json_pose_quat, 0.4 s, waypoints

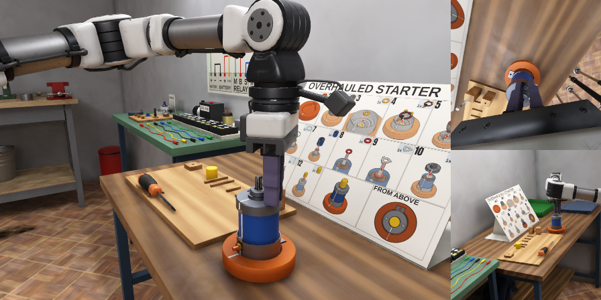R 601 -352 123, 0 -1 -100, -95 -32 0, 13. Camera 241 -568 298, 74 63 -25, 64 -77 -2
{"arm": {"position": [0.601, -0.352, 0.123], "rotation": [0.003, 0.812, -0.584, 0.000], "gripper": 0.013}}

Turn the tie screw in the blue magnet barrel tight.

{"arm": {"position": [0.596, -0.352, 0.123], "rotation": [0.001, 0.551, -0.835, 0.004], "gripper": 0.000}}
